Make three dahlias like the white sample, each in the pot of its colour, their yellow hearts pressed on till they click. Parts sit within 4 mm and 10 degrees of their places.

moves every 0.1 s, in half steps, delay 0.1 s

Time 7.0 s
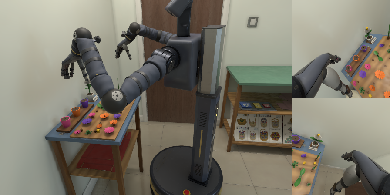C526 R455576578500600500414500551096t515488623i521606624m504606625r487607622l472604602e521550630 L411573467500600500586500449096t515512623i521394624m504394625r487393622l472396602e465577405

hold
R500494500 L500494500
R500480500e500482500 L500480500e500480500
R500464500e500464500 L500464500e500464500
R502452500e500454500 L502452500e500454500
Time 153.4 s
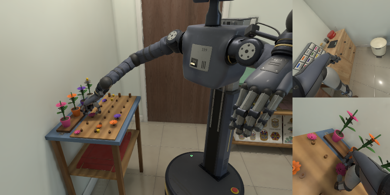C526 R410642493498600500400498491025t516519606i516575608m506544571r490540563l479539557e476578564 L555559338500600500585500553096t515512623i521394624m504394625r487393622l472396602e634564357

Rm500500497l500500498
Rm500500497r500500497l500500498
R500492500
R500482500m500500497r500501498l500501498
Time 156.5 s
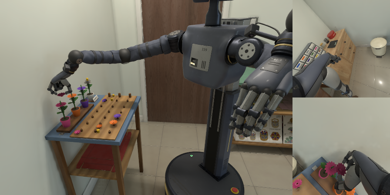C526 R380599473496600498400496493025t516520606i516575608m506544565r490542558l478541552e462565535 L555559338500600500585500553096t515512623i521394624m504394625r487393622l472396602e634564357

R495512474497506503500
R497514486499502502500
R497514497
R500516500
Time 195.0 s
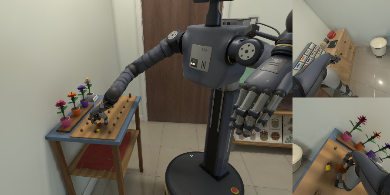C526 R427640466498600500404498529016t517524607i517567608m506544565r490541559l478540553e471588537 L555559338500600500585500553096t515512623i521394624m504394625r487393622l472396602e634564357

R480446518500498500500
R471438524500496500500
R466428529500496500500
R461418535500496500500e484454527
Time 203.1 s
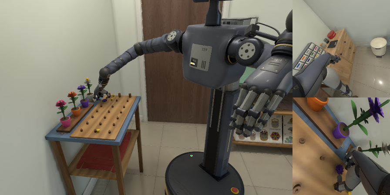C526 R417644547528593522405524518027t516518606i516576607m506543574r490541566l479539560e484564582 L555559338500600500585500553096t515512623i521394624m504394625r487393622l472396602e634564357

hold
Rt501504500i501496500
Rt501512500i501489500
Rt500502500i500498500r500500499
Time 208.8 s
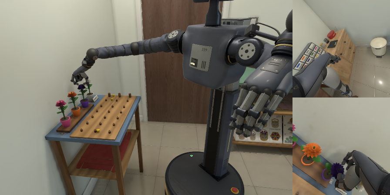C526 R389607528499600502400499508017t516524607i517568608m506544564r490542558l478542552e477562576 L555559338500600500585500553096t515512623i521394624m504394625r487393622l472396602e634564357

Rt500497500i500503500
Rt500496500i499506500m500500502r500499501l500499501
Rt500498500m500499505r500500503l501498503
Rm500500506r500500504l500499502
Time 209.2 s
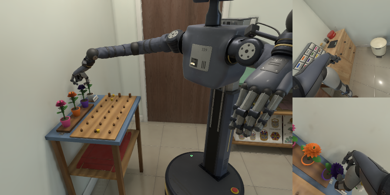C526 R389607528499600502400499508023t516520607i516573608m506544567r490542559l478540553e477562576 L555559338500600500585500553096t515512623i521394624m504394625r487393622l472396602e634564357

Rm500500506r500500504l501498503
Rm500500504r500500503l501498503
Rm500500503
Rr500500502l500500502
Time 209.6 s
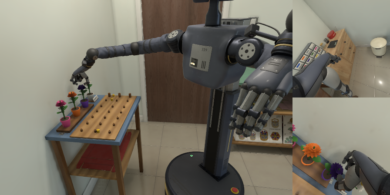C526 R389607528499600502400499508024t516520607i516574608m506544574r490542564l479538558e477562576 L555559338500600500585500553096t515512623i521394624m504394625r487393622l472396602e634564357

Rm500500501
hold
R501488496r500499501l500501501
R505466488
R516456467500488500500r500499501
R534462438500466500500
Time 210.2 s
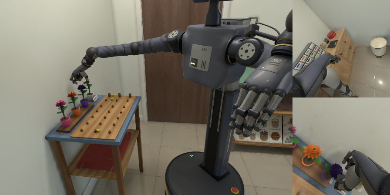C526 R390602526499600502400499507024t516520607i516574608m506544574r490541565l478539559e477561575 L554559338500600500585500553096t515512623i521394624m504394625r487393622l472396602e634564357

R543472419498448500500
R546480414498440500500
R542484423498446500500
R532486440498458499500
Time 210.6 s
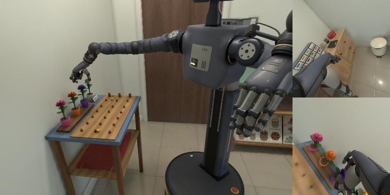C526 R399597509498600501405498470024t516520607i516574608m506544574r490540566l478539559e477561575 L555559338500600500585500553096t515512623i521394624m504394625r487393622l472396602e634564357

R519492462498474499500
R508496483500488500500
hold
hold
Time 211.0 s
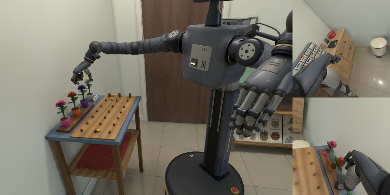C526 R403595502498600501411499454024t516520607i516574608m506544574r490540566l478539559e476561574 L555559338500600500585500553096t515512623i521394624m504394625r487393622l472396602e634564357

hold
Rt500500501i500501502m500500501
Rt501496508i500507510m499501512
Rt502485516i501519516m498514535
Rt500474515i505526513m499537546
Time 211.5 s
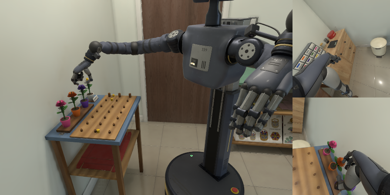C526 R402595502498600500411499454035t518514616i516584620m505545591r490540566l478539559e476561574 L555559338500600500585500553096t515512623i521394624m504394625r487393622l472396602e634564357

Rt499475508i507521505m501557535
Rt498485501m502545515
Rt498493498i503503499m502526501
hold
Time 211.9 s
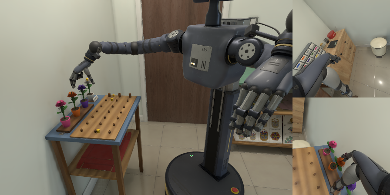C526 R402595502498600500411499454096t516489624i523604625m506602626r490540566l478539559e476561574 L555559338500600500585500553096t515512623i521394624m504394625r487393622l472396602e634564357

Rm500504499
R505508488498494500500t500511501i500492500m500492500
R517522469498482500500t500517501i500489500m500488500
R529538445500466500500t500515501i500489500m500488500
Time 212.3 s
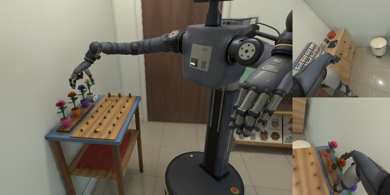C526 R404597499498600499414498449083t515498624i523595626m507598625r490540566l478539559e476562574 L555559338500600500585500553096t515512623i521394624m504394625r487393622l472396602e634564357

R539550426500454500500t500513500i501490500m500488500e491518480
R545558416498448500500t500514500i500488500m500488500
R548562411498444500500t500514500i500489500m500488500
R549562411498444499500t500511500i500489500m500488500
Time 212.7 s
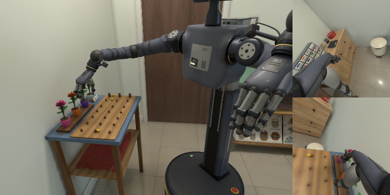C526 R413609482498600499439498421051t515516624i523581626m506583625r490540566l478539559e473567568 L555559338500600500585500553096t515512623i521394624m504394625r487393622l472396602e634564357

R547560410498444499500t500509500i500488500m500488500
R546560412498446500500t500504500i500492500
R544558414498448500500t500503499i500498499m500498499r500500499
R539550428498456500500t500501500i500497500m500497500r500500501
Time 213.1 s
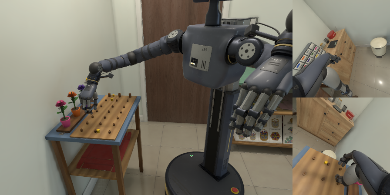C526 R423622463500600497475497403032t515524624i524570625m506571625r490540565l478539559e470576555 L555559338500600500585500553096t515512623i521394624m504394625r487393622l472396602e634564357

R529536445498466500500i500498500m500499500r500500501
R519522468500478500500t500504499i500496499m500497499r500500498l501500499
R507508488t500501500i500499500m500499500r500499500l501500500
Rt500504500i500498500m500498500r500500499l500500499
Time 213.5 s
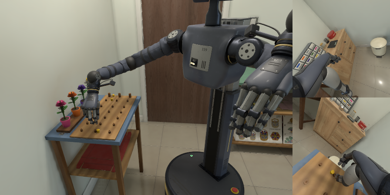C526 R428627455500600497492497400027t515526624i524567625m506569625r490540565l479539559e469580547 L555559338500600500585500553096t515512623i521394624m504394625r487393622l472396602e634564357

Rt500500501i500500501m500498501r500500501l500500501
R500500500t500502500i500499500m500499500
Rt500499500i500501500
hold
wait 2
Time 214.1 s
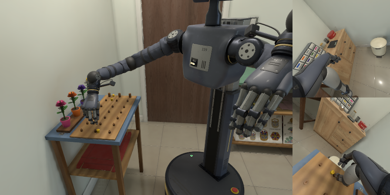C526 R428627455500600497492497400026t515527624i524568625m506568625r490540566l479539560e469580547 L555559338500600500585500553096t515512623i521394624m504394625r487393622l472396602e634564357

R500522500
R500544500
R502548500
R500542498499500502500e503510497
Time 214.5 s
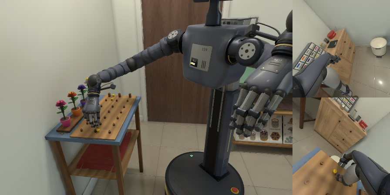C526 R428634455500600497492497400026t515526624i524568625m506568625r490540566l479539560e470583546 L555559338500600500585500553096t515512623i521394624m504394625r487393622l472396602e634564357

R500538498
R500532500
R500518500500500500500
hold
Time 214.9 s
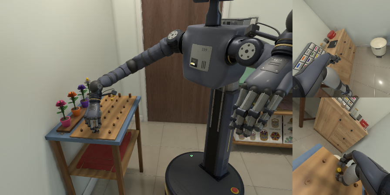C526 R428641454500600496492496400026t515526624i524568625m506568625r490540566l479539560e471585545 L555559338500600500585500553096t515512623i521394624m504394625r487393622l472396602e634564357

R500500500
Rt500504500i500496500m500496500
Ri500495500
Rt500504500i500495500m500496500
Rt500504500i500495500m500496500
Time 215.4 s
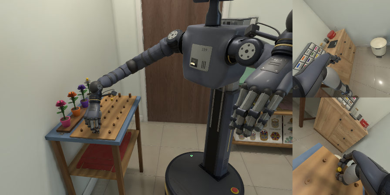C526 R428641454500600496492496400019t515530624i524564625m506564625r490540566l479539560e471585545 L555559338500600500585500553096t515512623i521394624m504394625r487393622l472396602e634564357

Ri500495500m500496500
Rt500504500i500495500m500496500
Rt500504500i500494500m500495500
Rt500499500i500499500m500495500
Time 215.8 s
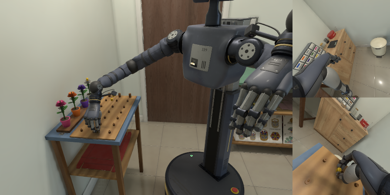C526 R428641454500600496492496400011t515533624i524559626m506560625r490540566l479539560e471585545 L555559338500600500585500553096t515512623i521394624m504394625r487393622l472396602e634564357

Rt500502499i500498499m500499500
Rt501511497i499495498m500498498r500500499l500500499
Rt502520494i498491497m499495497r500500497l500500497
Rt502521493i498490497m499492496l501500497
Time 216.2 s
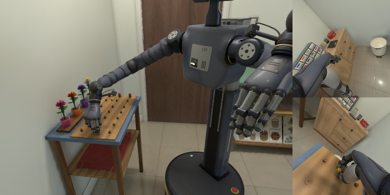C526 R428641454500600496492496400009t515534624i524557626m507558625r490540565l478539559e471585545 L555559338500600500585500553096t515512623i521394624m504394625r487393622l472396602e634564357

Ri498489496m499491496r500500497
Ri497488496m500490496r500500497l501501498
Rt503519492i497488495l501500498
Rt503520492r500500497l500500498
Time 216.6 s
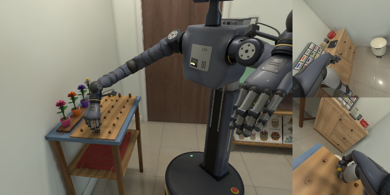C526 R428641454500600496492496400007t515536624i524557626m506558625r490540561l479540555e471585545 L555559338500600500585500553096t515512623i521394624m504394625r487393622l472396602e634564357

Rt503521492m499490495l500500498
R500496500i497488495r500501497l500500498
R500478500t503522492l500501498
R500456502500502500500
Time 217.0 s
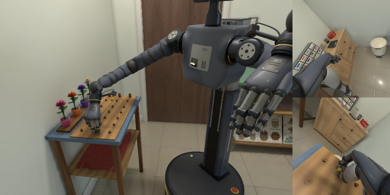C526 R428641454500600496492496400006t515536624i524557625m505557625r490540558l479540553e471584546 L555559338500600500585500553096t515512623i521394624m504394625r487393622l472396602e634564357

R497440505500510500500r500501498l500501499
R494432508500522500500
R493416512500542500500
R488398518500560500500i497487495r499502499l500501499
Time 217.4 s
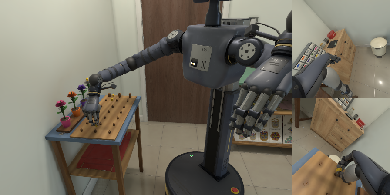C526 R427627456499600497480497402006t515536624i524557626m505557625r490541556l478541552e470578551 L555559338500600500585500553096t515512623i521394624m504394625r487393622l472396602e634564357

R477390522500570500500
R461394526500574498500
R435414529500576498500
R413436532500576500500
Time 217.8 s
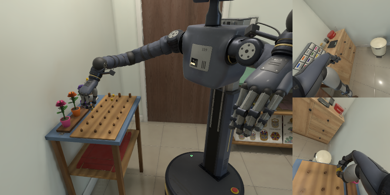C526 R420605461497600497434496425006t515536624i524557626m505557625r490543556l478542551e467571553 L555558338500600500585500553096t515512623i521394624m504394625r487393622l472396602e634564357

R397462533500574500500
R389480533500574500500e478480446
R389488533502572500500
R394488531502568500500
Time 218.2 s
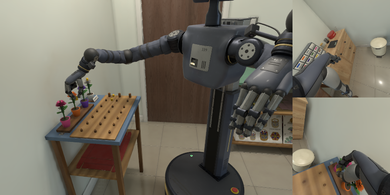C526 R398597468497600498404496471006t515536624i524557626m505557625r490543556l478542551e463567542 L555559338500600500585500553096t515512623i521394624m504394625r487393622l472396602e634564357

R417494523500554500500
R442498517500538502500
R469500510502522501500
hold
